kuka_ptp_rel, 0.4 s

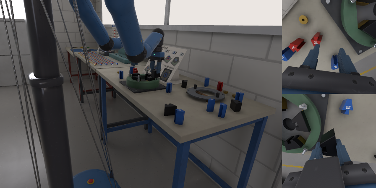R joints -32 30 81 0 -111 18, 525 59 146, 0 0 -100, 23 -97 0, 37. L joints 20 32 74 0 -106 104, 588 400 129, 0 0 -100, -83 -55 0, 48. Torso joints 805. Base. Camera -223 -827 402, 55 76 -34, 82 -57 4

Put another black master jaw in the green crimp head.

R: PTP_REL {A1 -7.53, A2 6.28, A3 -13.05, A4 -0.06, A5 6.97, A6 42.84}
R: GRIP(26.3)
L: PTP_REL {A1 -0.06, A2 -0.03, A3 0.09, A4 -0.03, A5 -0.05, A6 0.05}
